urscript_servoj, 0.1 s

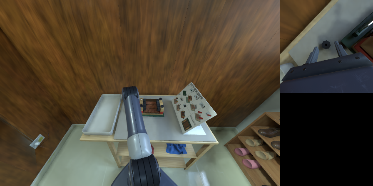R joints 34 73 44 -32 42 -117, 604 -467 843, 12 -51 -85, -97 -23 0, 56. Torso joints 527. Base. Camera 1 89 1566, 54 -58 -61, -73 -68 0
servoj([0.5991, 1.2792, 0.7703, -0.5563, 0.7396, -2.0498])
rq_move(126)
set_torso([0.527])
set_base([0.000, 0.000, 0.0000])

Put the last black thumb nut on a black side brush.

servoj([0.6066, 1.3179, 0.7268, -0.5520, 0.7428, -2.0538])
set_base([0.000, 0.000, -0.0002])
